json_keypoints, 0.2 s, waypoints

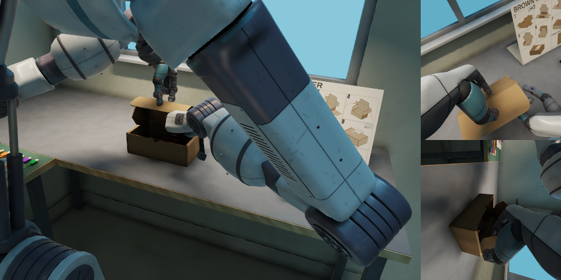R 578 -63 119, 85 -1 -52, 3 100 2, 27, tips 21 26 153, 22 91 155, 8 56 98. L 597 35 198, -34 -16 -93, -94 12 33, 25, tips 22 -27 153, 22 -92 154, 9 -54 90. Base. Camera -349 -413 575, 86 26 -44, 31 -95 5
{"right": {"points": [476.2, -61.7, 181.6, 577.8, -86.7, 118.3, 579.1, -39.6, 119.3], "thumb": [21.3, 25.7, 153.1], "index": [21.8, 90.6, 154.7], "middle": [8.5, 55.8, 98.4]}, "left": {"points": [637.7, 54.1, 309.5, 575.4, 37.9, 205.8, 618.0, 32.4, 191.0], "thumb": [21.7, -27.2, 152.9], "index": [21.8, -91.7, 154.4], "middle": [8.8, -54.4, 90.4]}, "base": [0.0, 0.0, 0.000]}

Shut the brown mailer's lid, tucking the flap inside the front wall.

{"right": {"points": [449.8, -67.2, 211.7, 537.8, -84.9, 128.8, 538.6, -38.6, 132.7], "thumb": [21.4, 25.5, 153.1], "index": [21.2, 90.4, 155.2], "middle": [8.5, 53.7, 97.9]}, "left": {"points": [637.7, 54.2, 309.2, 579.0, 37.6, 204.2, 614.1, 33.0, 192.0], "thumb": [21.8, -32.4, 152.0], "index": [23.2, -84.7, 153.4], "middle": [8.9, -54.4, 84.0]}, "base": [0.0, 0.1, 0.001]}
